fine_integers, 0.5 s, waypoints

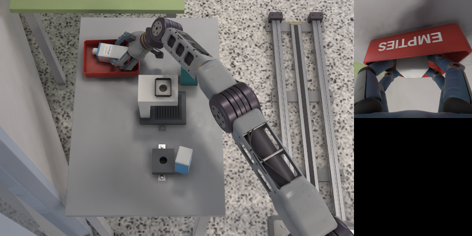R 854 -693 790, 64 -10 -76, 16 99 1, 52, tips 19 -35 145, 18 33 147, -18 33 146, -18 -35 146. Base. Camera 672 144 2292, -1 -37 -93, -100 -1 1
85375,-69253,78994,1943,24277,-602,5205,1908,-3521,14541,1842,3284,14651,-1842,3348,14622,-1842,-3459,14597,0,0,0

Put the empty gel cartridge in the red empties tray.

85315,-69133,82840,2020,24273,-547,7783,1858,-4718,14661,1842,4818,14653,-1842,4544,14658,-1842,-4545,14645,0,-8,1
